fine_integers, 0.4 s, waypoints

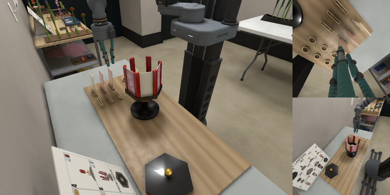R 564 -81 188, -1 0 -100, 99 -11 -1, 26. Base. Camera 809 723 594, -39 -67 -63, -85 53 -3
56361,-8144,18784,-23375,-20827,101,2628,0,0,0

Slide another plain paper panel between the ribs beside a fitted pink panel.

57157,-10352,16335,-22816,-21570,-47,2630,-3,7,0
